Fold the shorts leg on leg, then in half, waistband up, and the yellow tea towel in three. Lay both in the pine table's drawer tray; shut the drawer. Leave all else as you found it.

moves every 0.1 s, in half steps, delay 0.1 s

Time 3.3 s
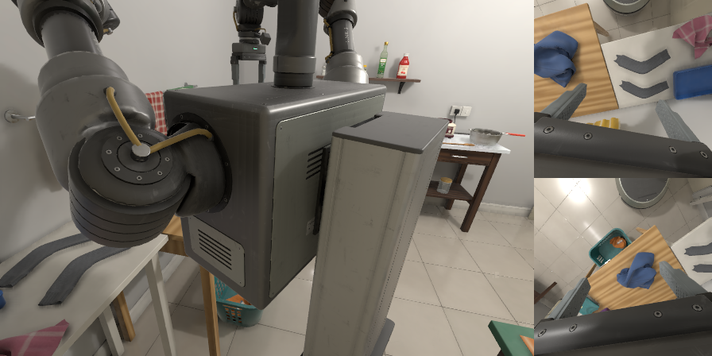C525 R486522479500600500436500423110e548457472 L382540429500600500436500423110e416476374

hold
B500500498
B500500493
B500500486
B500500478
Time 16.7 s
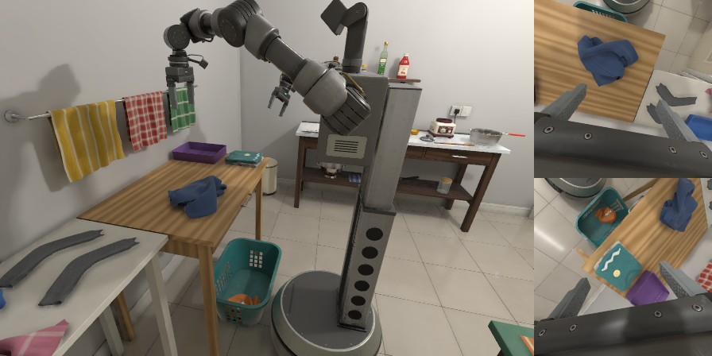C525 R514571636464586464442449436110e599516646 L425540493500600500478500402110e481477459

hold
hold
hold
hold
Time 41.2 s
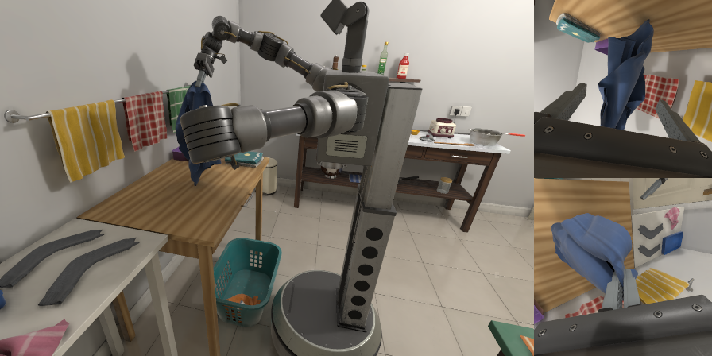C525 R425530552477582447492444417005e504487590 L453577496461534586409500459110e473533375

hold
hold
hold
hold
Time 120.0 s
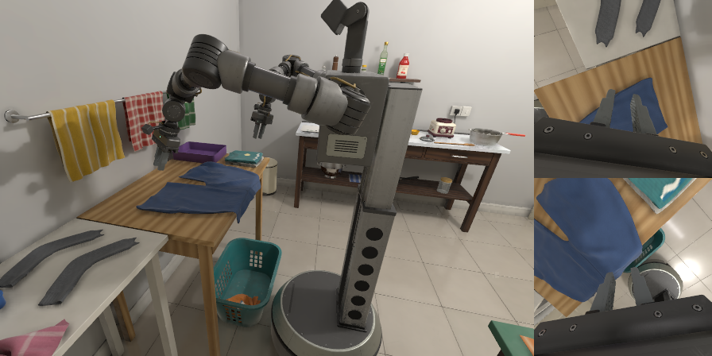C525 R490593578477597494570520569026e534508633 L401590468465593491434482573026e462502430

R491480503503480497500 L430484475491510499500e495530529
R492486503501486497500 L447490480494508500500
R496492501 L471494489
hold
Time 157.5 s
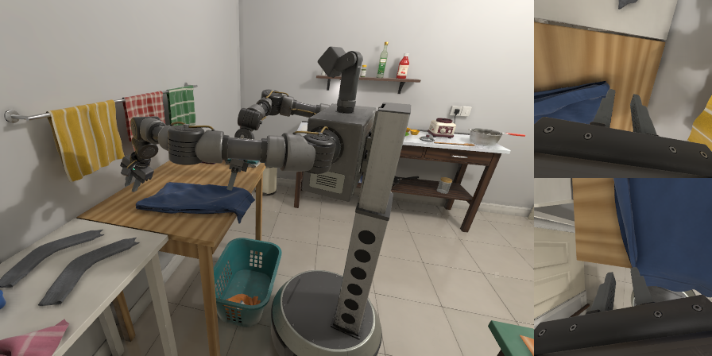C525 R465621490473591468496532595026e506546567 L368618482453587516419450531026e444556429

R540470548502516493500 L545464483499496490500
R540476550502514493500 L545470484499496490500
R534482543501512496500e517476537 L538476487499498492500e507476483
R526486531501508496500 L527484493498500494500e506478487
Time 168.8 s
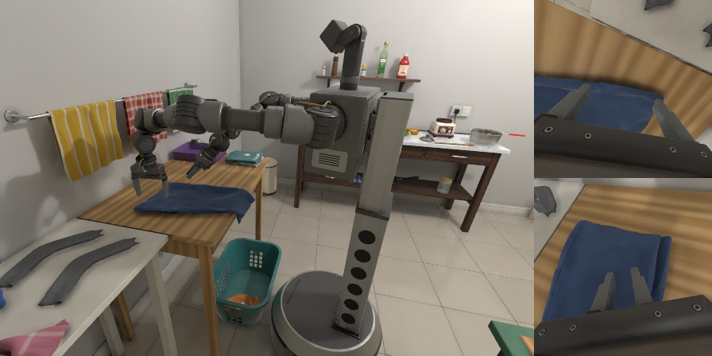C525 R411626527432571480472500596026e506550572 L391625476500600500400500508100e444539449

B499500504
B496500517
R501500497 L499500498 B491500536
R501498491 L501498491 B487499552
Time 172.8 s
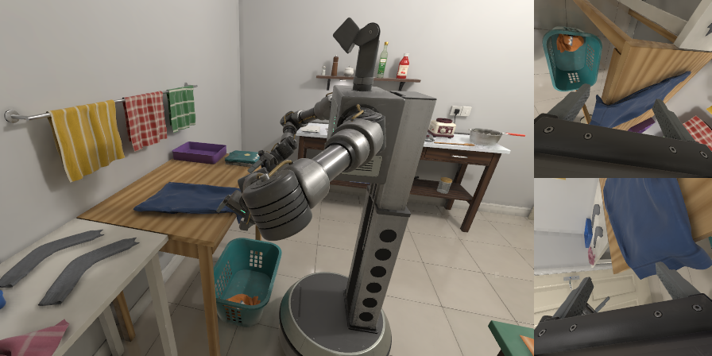C525 R487623517429542443511586550100e537582620 L473629446451573548421440511100e505557350

R565530537469520490500 L560520570515518525500
R558534533470520491500 L552522571515518525500e541620520
R548536528470520491500 L546526573515518526500e545624531
R537538521470520491500 L539526576516518528500
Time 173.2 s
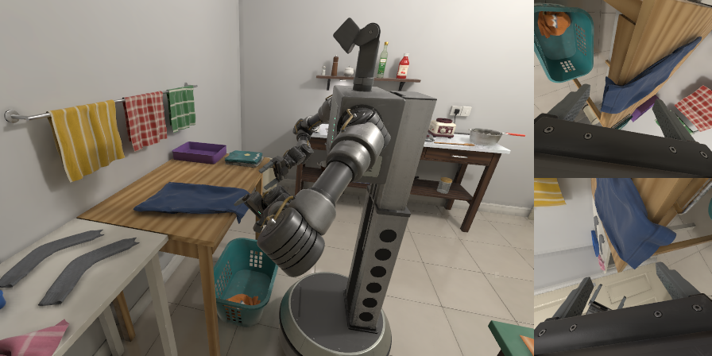C525 R499629524424536445523593528100e556592625 L484633460447559561433427513100e513578351

R519542512471518491500 L530530576516518528500
R503550503471518491500 L518536578518518528500
R475562494473516490500 L497550584518520528500
R455574486476516491500 L480560583515520526500
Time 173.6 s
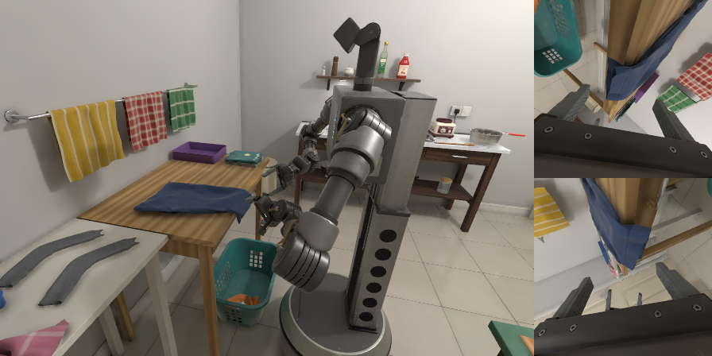C525 R503637527420531448531595508100e565600623 L490638474446544571448416512100e520599360

R449566486482512491500e469536458 L473556570512516521500
R459552486487508494500e471526465 L478542552509512514500
R477526493493504498500 L488522527505506509500
R492510496497502499500 L495508510
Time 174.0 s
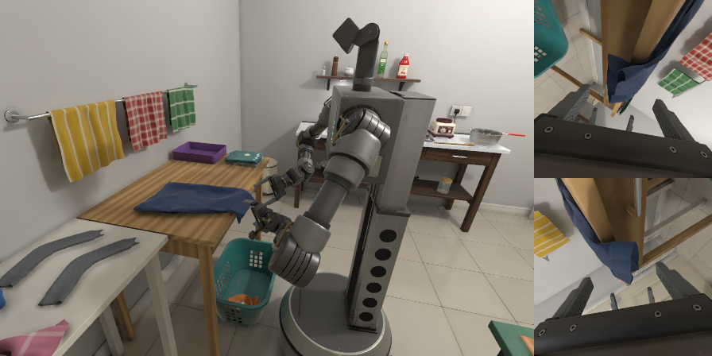C525 R493650523417528451536593492100e561607615 L485650488449529581463408509100e519609372

L501502502500500500500
hold
hold
hold
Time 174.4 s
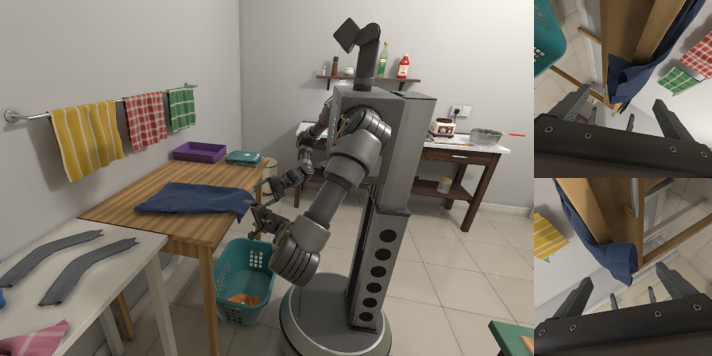C525 R493651523417528451537593491100e560608614 L485650489449528581464407509100e518610373

R500502500503500508504 L499504503503500508510
R495504498505500515500 L497510503505500515500
R490506497507500525500 L492516509506500523500e510524522
R482506496507500532500 L485518512506500530500e510528530
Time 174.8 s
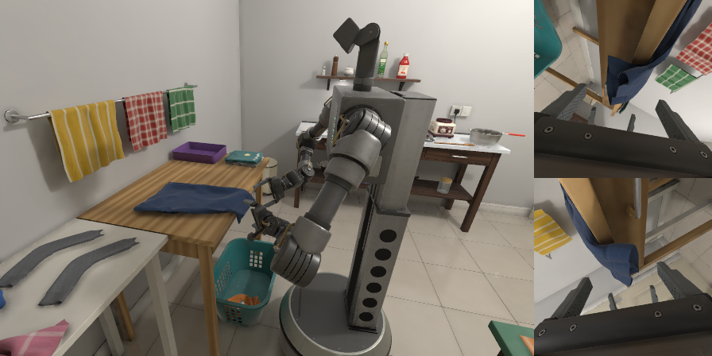C525 R492651523416523452530595493104e561609613 L484652490447523582470405507110e520611374

R475506494507500532500 L478514516507500532500e508528535
R466502495507500527500 L472506518507500527500e504522537
R463502496507500521500 L465502522507500521500
R459500497503500516500 L459500522505500515500
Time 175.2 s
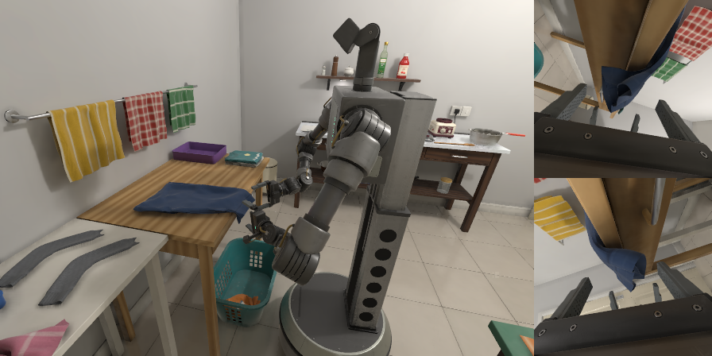C525 R487652522413508452510599498104e560614607 L480654493444508583490401503110e521617381

R457500498502500512500 L457500521502500512500
R459500497503500509500 L458498521501500510500
R468498498503502508500 L467500515501498508500
R477498500 L477498512502500506500
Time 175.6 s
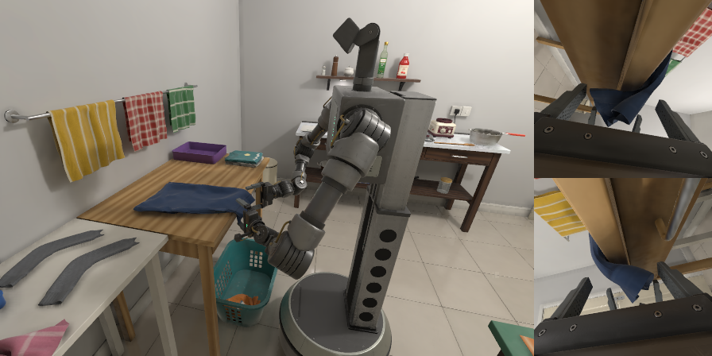C525 R478652521412501452501600500104e556616602 L471654497444502583498400501110e518618387

R487498500501500502500 L487498505
L494498502
R500500500
hold
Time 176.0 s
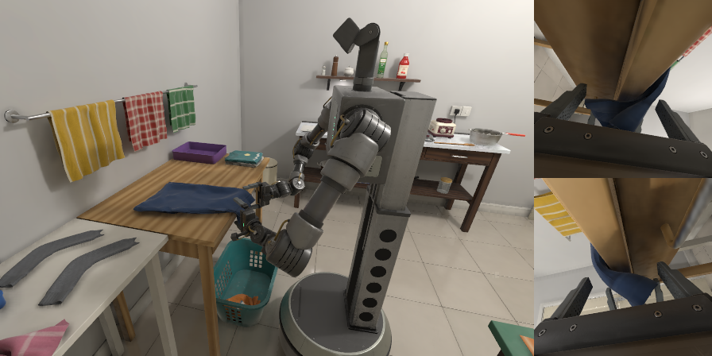C525 R476652521412500452500600500104e555616601 L469654498444500583500400500110e517619390

hold
R502500499499500498472 L504498499500498500470
R506498498 L508496497499498498500
R508496499499500498500 L513494495499500496500
R512494498499500496500 L516490497
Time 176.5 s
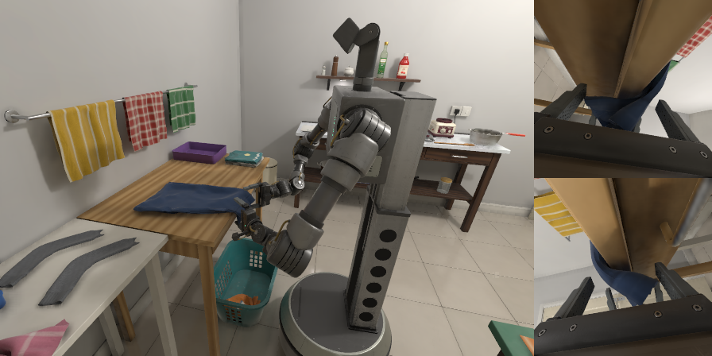C525 R477652521412501452501600500090e555616601 L470653498443501582499400500103e518619390

R512494498498500494500 L517490494499500496500
R512494498498500494500 L517490494498500494500
R510496499e498494505 L515492495
R508496497499500498500 L512494498
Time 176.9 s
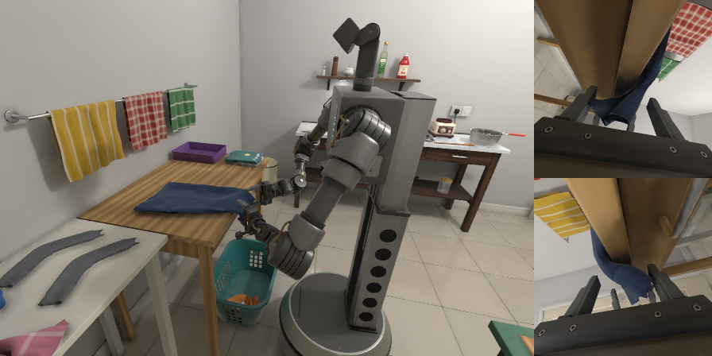C525 R479651521412503452504600499076e556615603 L473651497444504582496400501080e518618387

L506498498499500498500
hold
hold
hold
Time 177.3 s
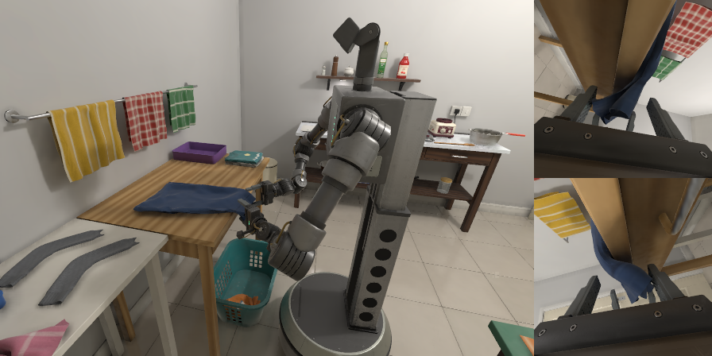C525 R480650521412504452505600498076e555615603 L474651497444504582495400502080e519617385

R504494501499500490460 L506492500499500492460
R504488501496500482460 L512484498497500484460
R504490501497500486460 L509486497497500486460
R502496499498500494460 L504494499498500494460
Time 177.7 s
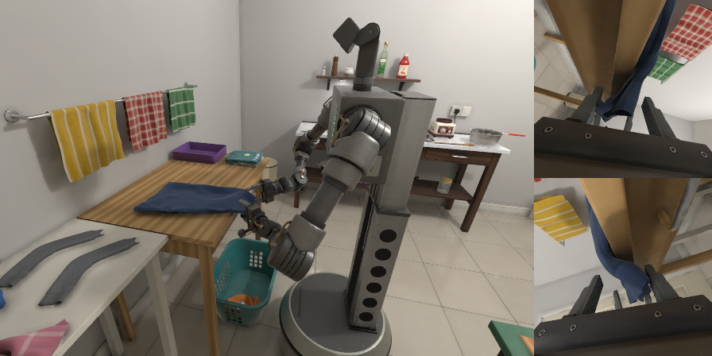C525 R480649521413509452512599497060e555613605 L475649496444509582488401503056e518616384

R500500500499500498460 L500500500499500498460
R498500501500500500461 L500500500500500500490
L500500500500500500490
L500500500500500500495
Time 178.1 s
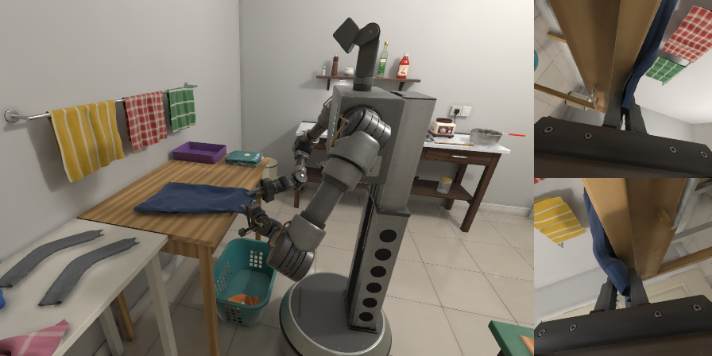C525 R480649521413510452514599497012e555612606 L476649496444510582487401503011e518615383

L500500500500500500491
L500500500500500500490
L500500500500500500495
L500500500500500500493
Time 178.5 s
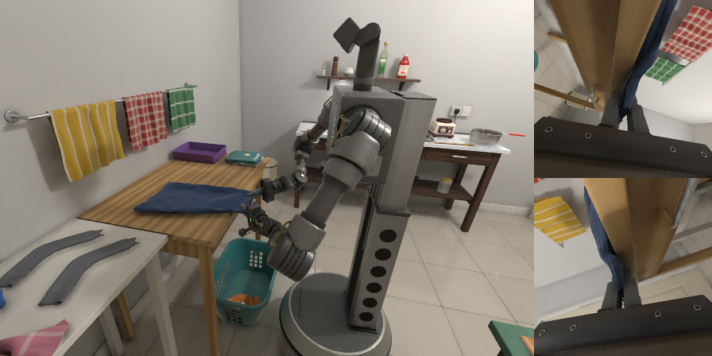C525 R480649521413510452513599497006e555612606 L476649496444510582486401503013e518615383

R500500500 L500500500500500500493
hold
hold
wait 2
R504498499497500492500 L504498499497500492500e489490493
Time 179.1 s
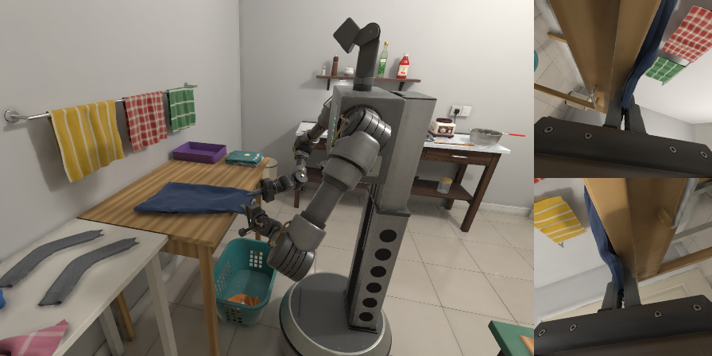C525 R481649521413510452513599497006e555612606 L476649496444510582487401503007e518615383

R509494495497500484500 L509494495497500484500
R516490490493500475500 L516490490493500475500
R523486486492500469500 L523486488493500468500
R528484484492500465500 L528484484492500465500
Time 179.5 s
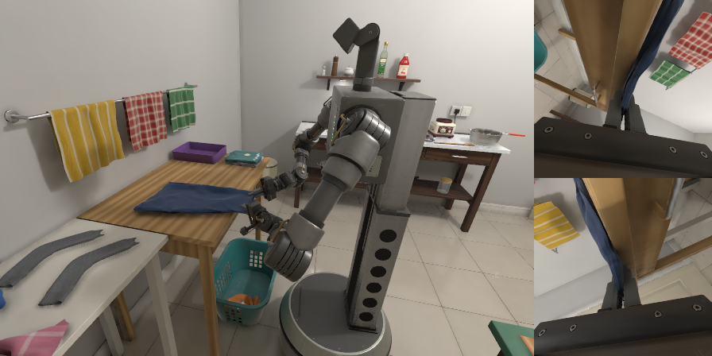C525 R483647519414519452526596493005e555611608 L478647495446520582474404506007e516613380

R530486483492500465500 L532486483491502463500
R532488483490500463500e479470518 L530488483490502463500
R532488483490500463500e474468517 L532490483490500463500
R532490483491498463500 L534490482490500463500
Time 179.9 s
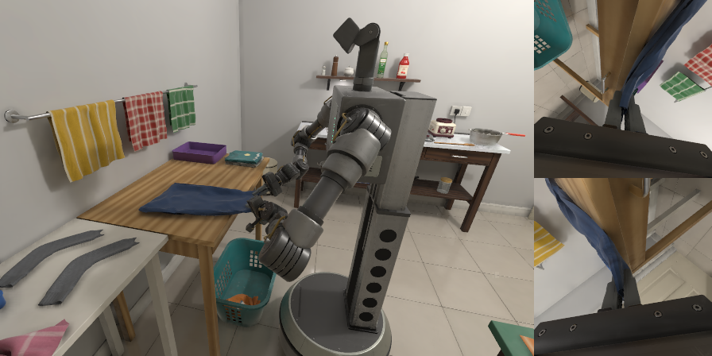C525 R489645516421537450548587487005e553606612 L484645492453537580451414512007e513606374

R533490480491498463500 L536490481491500463500
R535490479491500463500 L536490481492502465500e461446486
R537490479491500463500 L537490479491502463500e458442489
R537492479490500463500 L537492479490502463500e459442493
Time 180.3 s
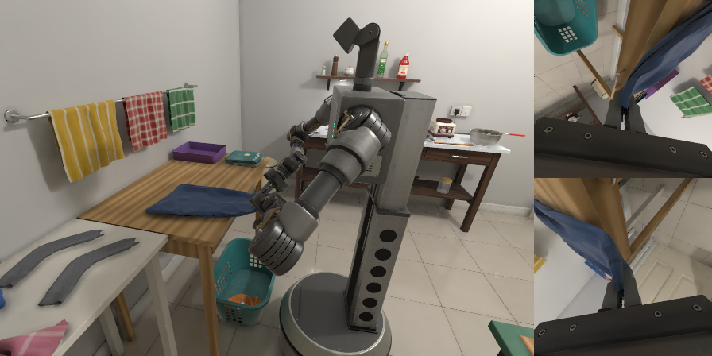C525 R496643512433553448569571483005e547600614 L491643488465552578431429516007e507597370

R538492476490500463500 L538492476490500463500e463444496
R540494476491498463500 L539492478491500463500
R540492476491498463500 L540492476491500463500
R541494478491500463500 L540494476490500463500
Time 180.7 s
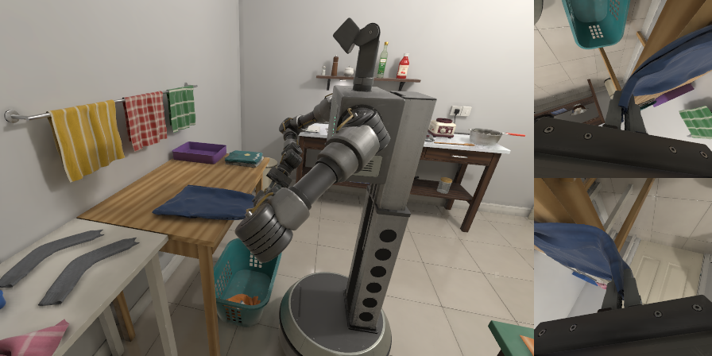C525 R503641508447564444584551479005e536589614 L499641484479564574416449520007e500586369

R542494475491500463500 L542494475490500463500
R542496475491500461500 L542494475491502461500
R544496474491500461500e435436463 L543494472491502461500
R543496472491500461500 L543496472490500463500
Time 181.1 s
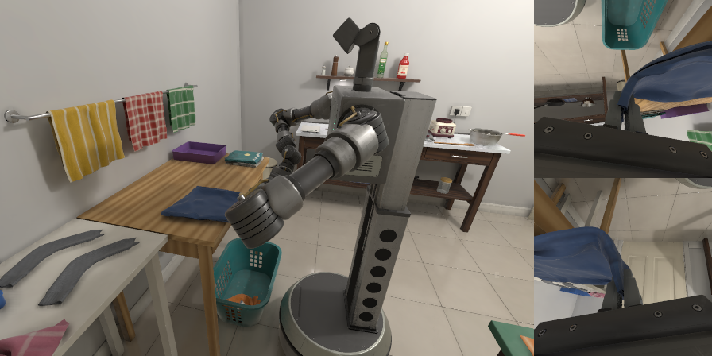C525 R512640503465571440593527477005e522577610 L507640479497571570406474523007e495577369

R543494472492498465500 L544494474490500465500
R536494477492498471500 L536494477492500471500
R528496484494500477500 L528496482494500477500
R516498490
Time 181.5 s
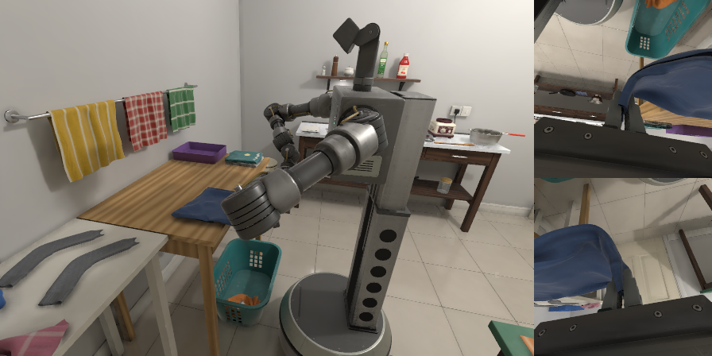C525 R520639498481574436597504477005e513569603 L515639474513574566403496523007e493572369

R507500496498500494500 L506500498498502494500
hold
hold
hold
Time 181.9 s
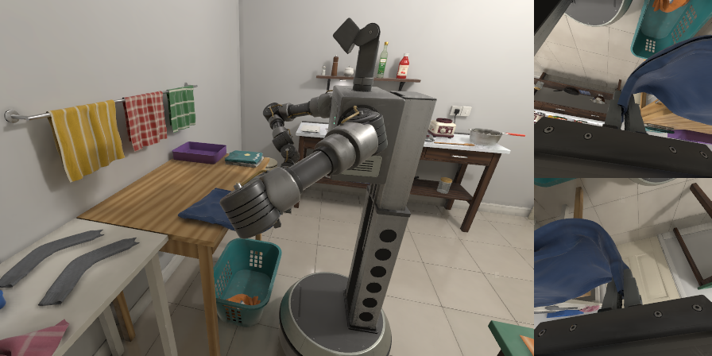C525 R521639497484574435597500476005e512568602 L516639473516574565403500524007e492571369

R500498500
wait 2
R494488502 L494488502
R489474504499502498500 L489474504e487472505
R481456506 L479456507500502500500
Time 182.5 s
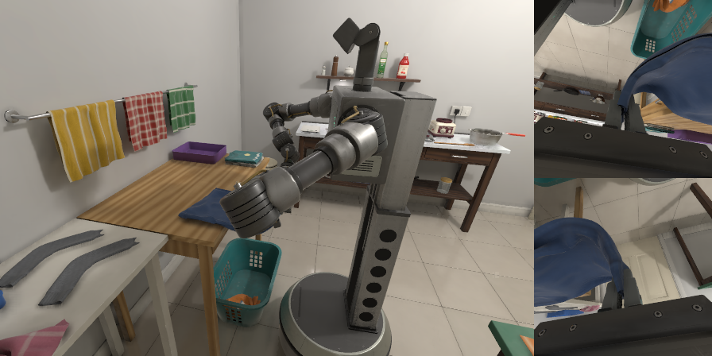C525 R521639497484574435597500476005e512567602 L516639473516574565403500524007e492570369

R475446508500502500500 L473446507
R467440509500504500500 L465440510500504500500
R467440509e489416499 L463440510
R465440510500504500500 L462442511500504500500
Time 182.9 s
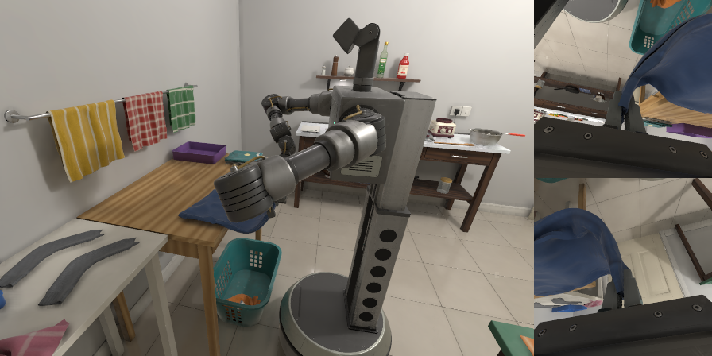C525 R516629499483574435597500475005e510555602 L510628475517574565403500525007e488561370

R463442510500504500500 L460442512500504500500
R462446511 L460444512499504498500
R462446511499504498500 L458444514500504500500
R460446514 L458448514500504500500
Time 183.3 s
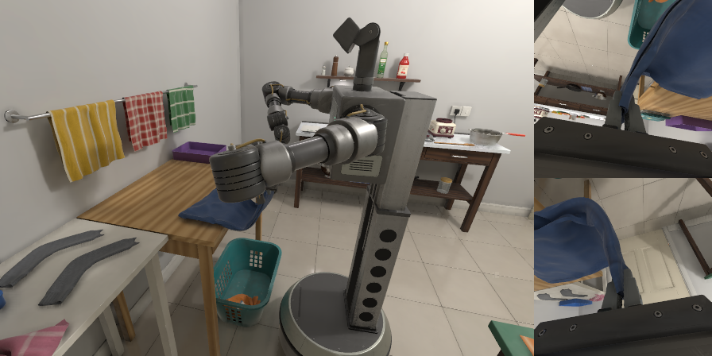C525 R508617501481574436596500472005e510540603 L502617477519574564404500528007e486551372

R458446514500504500500 L456448515500504500500
R456452513500504500500 L454452514500504500500e493458515
R452456514500504500500 L448454516500504500500e492462520
R449466518500506500500 L444466517500504500500e490470520
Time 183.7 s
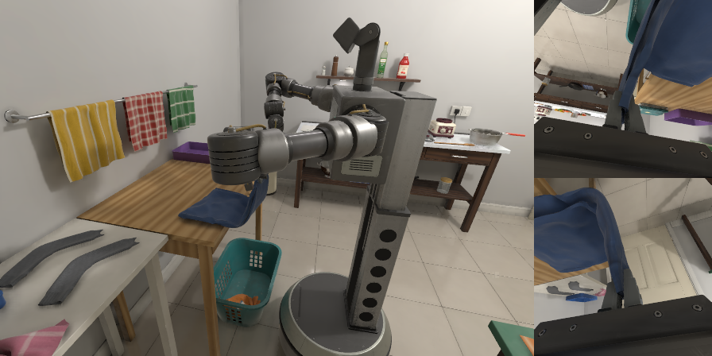C525 R500606504480574436595500470005e513529605 L493606480520574564405500531007e484543374

R445472519498506501500e515476512 L441474520500506500500
R444480521500506500500e511480509 L438480523500506500500
R442482522500506500500e509486508 L437482526500506500500
R443488524500508500500e508492506 L437488526500504500500
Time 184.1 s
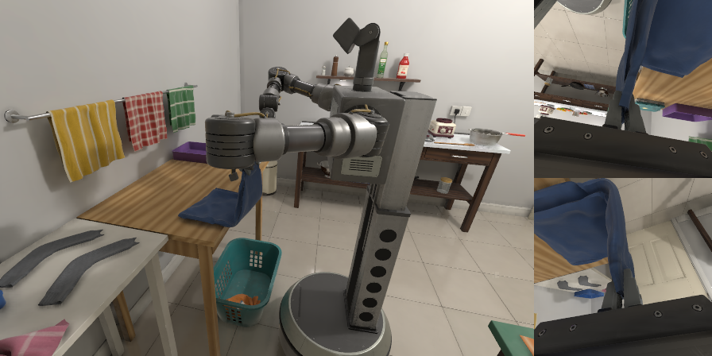C525 R489600507478574437594500467005e515523607 L482600484523574563406500534007e481537380

R441488525 L437490526500506500500
R443494524500506500500 L439494525500506500500
R443500524500506500500 L437498526500504500500
R443510524499506498500 L439510525499504498500
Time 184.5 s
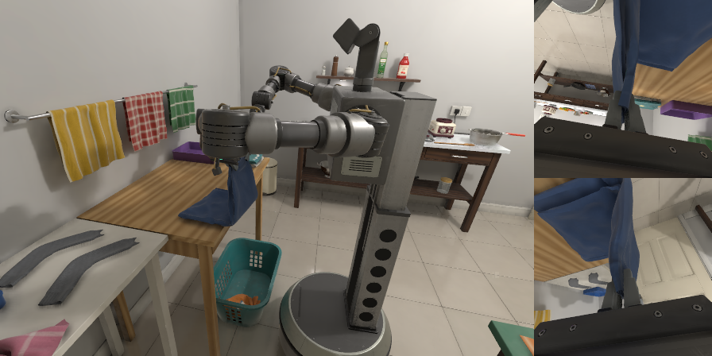C525 R479598511476574438593500463005e517522608 L470599488525574562407500538007e478535388

R443520526 L441522525
R445530525499504496500 L445532523499502498500
R451538523e487528492 L448538522497502499500
R454544520497504497500e487528492 L452544521497502497500
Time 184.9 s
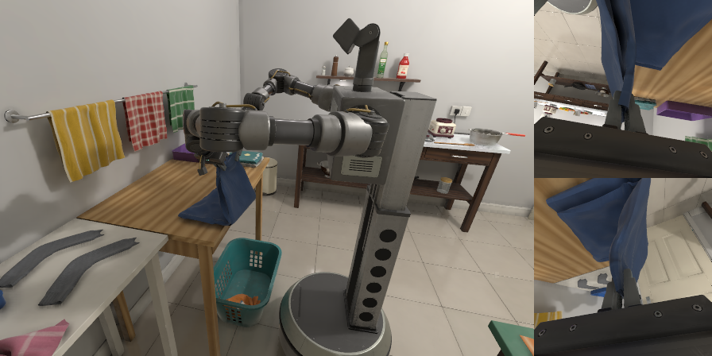C525 R466602517475574438592498460005e515526608 L457602494528574561408502540007e474537399

R458548519 L456546519
R460552518499502498500 L460552518499500498500
R463554517 L463556517
R469560515499502498500 L469560515499500498500
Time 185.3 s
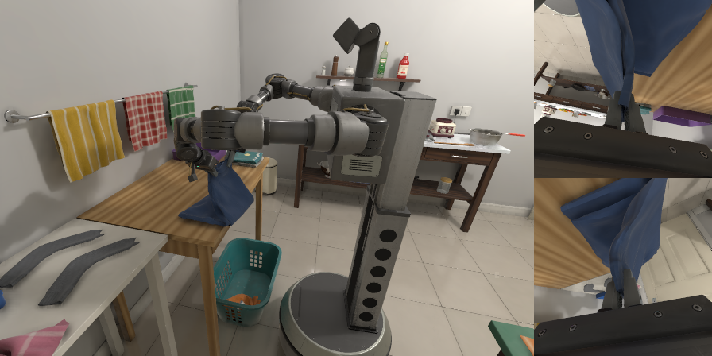C525 R457612520475574438591496459005e512533606 L447611498530574560409504541007e472541412

R475560513 L472560512
R482550510499500498500 L480550509
R487538506 L489538504
R494518502 L494518502
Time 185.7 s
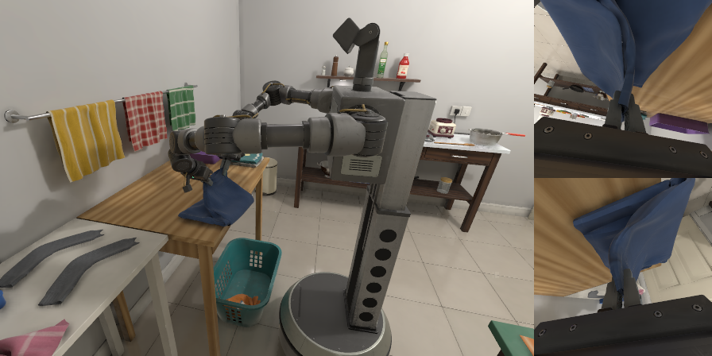C525 R451623523476574437591495459005e510541604 L442623500531574560409505541007e472548422

R500506500
hold
hold
hold
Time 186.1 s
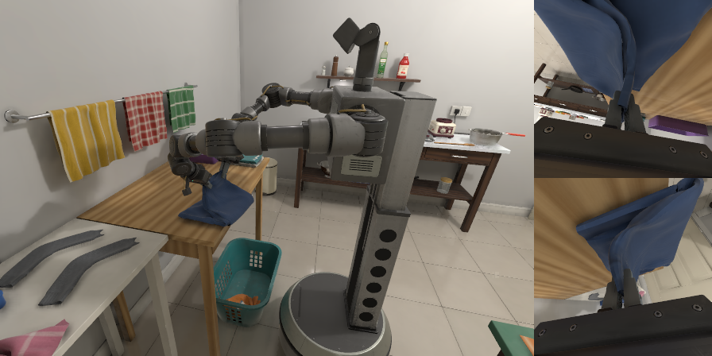C525 R450626523476574437591495459005e509543603 L441626500531574560409505541007e472550423

hold
hold
hold
R502498499
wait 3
R496506501 L498506501
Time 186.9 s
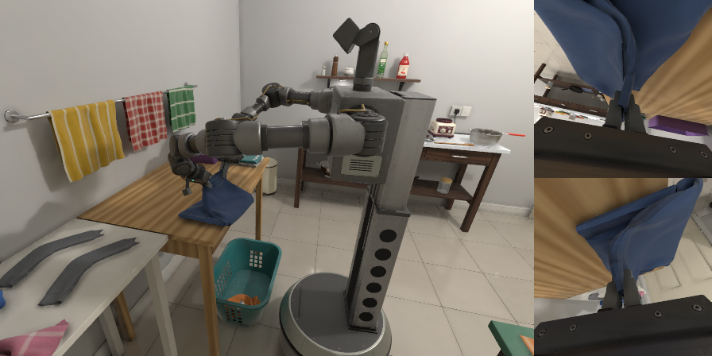C525 R450626523476574438591495459005e510543603 L441626500531574560409505541007e472550423

R492514503 L494514502499500498500
R489524506499500498500e490514491 L489524506
R487530506e489516487 L486530507499500498500
R486534507497502497500 L486536507
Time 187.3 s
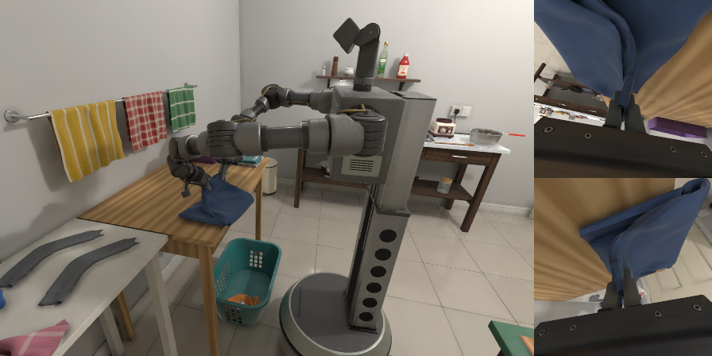C525 R449629524477574437591494459005e509545602 L439629501531574560409506541007e472552426

R486536507 L486536507497500499500
R486536507499502496500 L487536506497500497500
R487534506499500496500 L489534506498500494500
R491528505498500494500 L491530503498500494500
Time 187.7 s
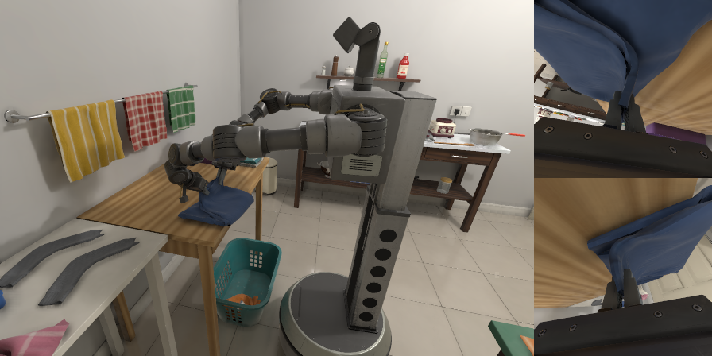C525 R446636525478574437591492459005e507550599 L437636503533574558409508541007e474557436

R494520502 L492522503
R498510501
hold
hold
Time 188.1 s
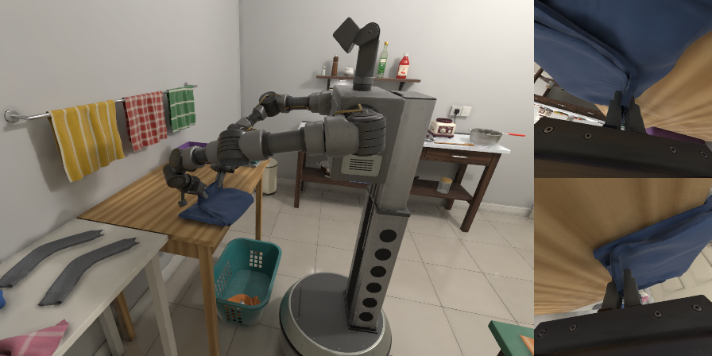C525 R445640526479574436591490459005e506553597 L435640503534574558409510541007e476563444

hold
L500500500
R500500500500500500531 L500500500500500500529
hold
hold
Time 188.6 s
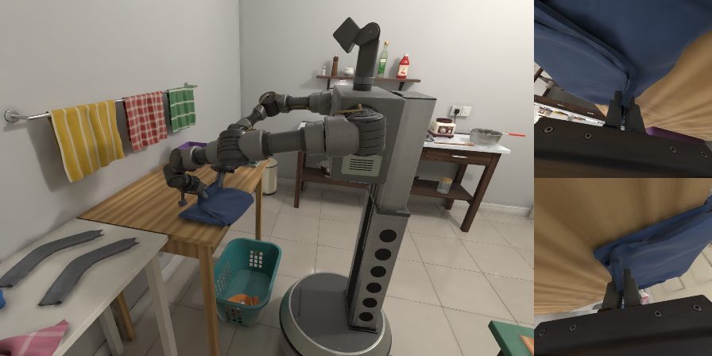C525 R445640526479574436591490459005e506553597 L435640503534574558409510541007e476563444

hold
hold
hold
hold
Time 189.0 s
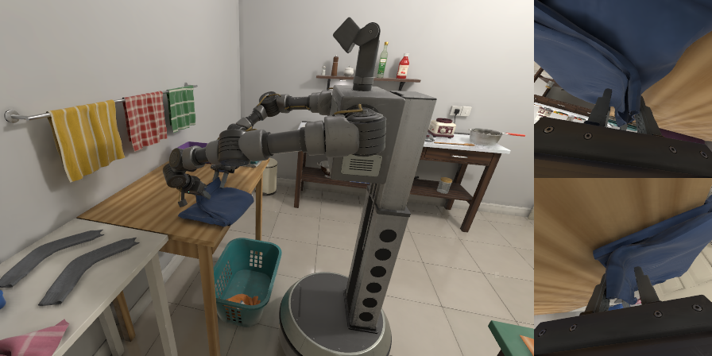C525 R445640526479574436591490459036e506553597 L435640503534574558409510541036e476563444

hold
R496494508 L493494498
R493486515 L484488495
R489478525 L474480492
R490474531 L469474490
R489470536 L466470486e509520514
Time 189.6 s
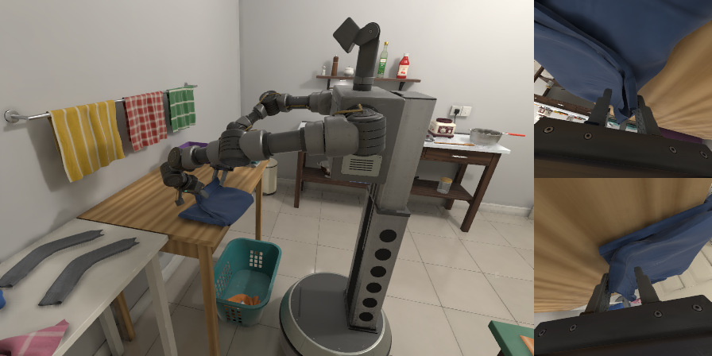C525 R443638529479574436591490459036e507552598 L432638502534574558409510541036e477564447

R491466537 L467468484e507524502
R497466535 L474468479e499514490
R501466534 L479466476e488494470
R505464532 L480464473e484480465
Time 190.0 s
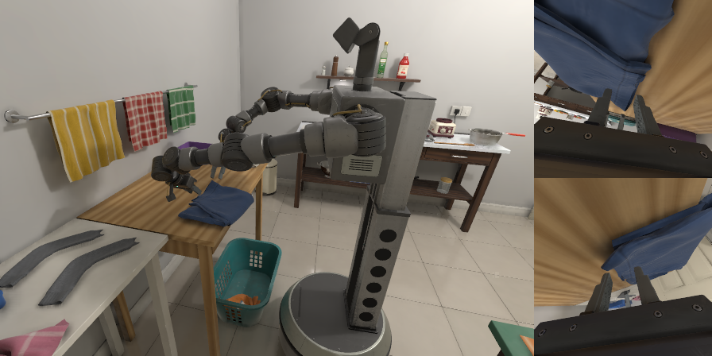C525 R442632535479574436591490459036e509547602 L426632499534574558409510541036e479568448

R508464531 L484462472e478468461
R514464529 L488464470e478458461
R516466528 L490464470e481456462
R516470522 L493470475e486466473
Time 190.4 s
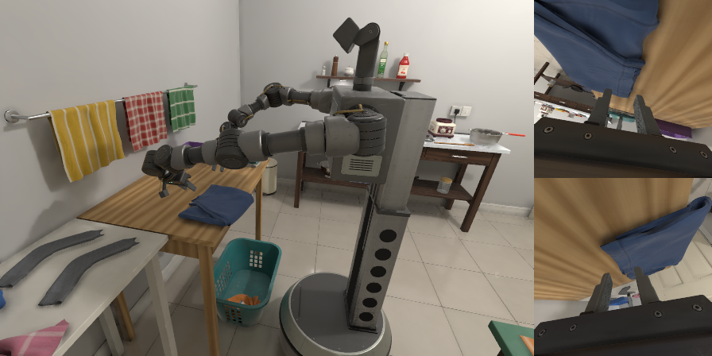C525 R443625542479574436591490459036e512542607 L423625494534574558409510541036e475562440

R513478514 L495478480e490474482
R506488506 L497488491e493486492
L499496496e496498495
R500498500 Le497502499
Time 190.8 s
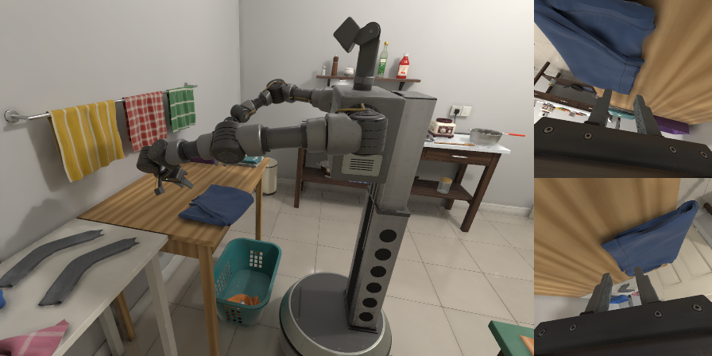C525 R446620546479574436591490459036e515539611 L421620489534574558409510541036e473556436

hold
hold
R500500500
R500500500500500500540 L501498502500500500540
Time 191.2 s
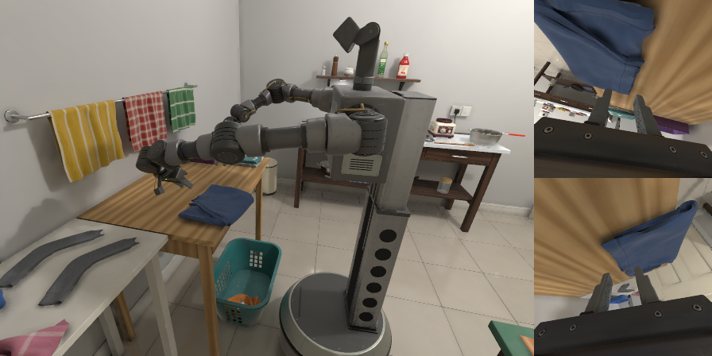C525 R446619546479574436591490459036e515539611 L421620489534574558409510541036e473556435

R499492503502500506540 L499492504500498506540
R497482503505500513540 L504484507501496515540
R496468508508500525540e518472517 L513470508503492527540
R496460508513500532536 L521462512505490534500e498382420
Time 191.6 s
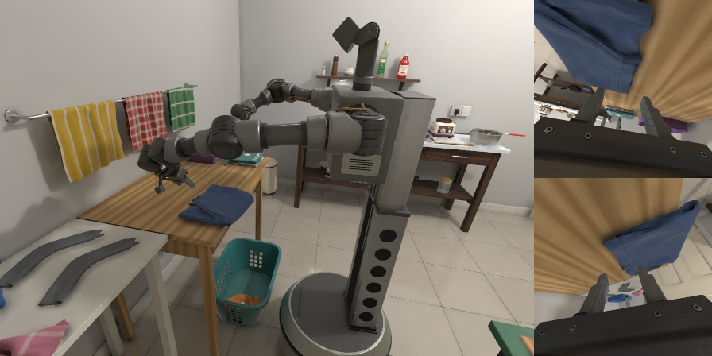C525 R445619546478574437591492459047e516537612 L421619490532575558409508540057e472549431

R497456510514500535500 L523456511504490537500e506404424
R495458510514500535500 L522458514502490537500e511426433
R493462511514498533500 L517464513502490537500e512446441
R491462510512498534500 L514466516505490539500e512460447
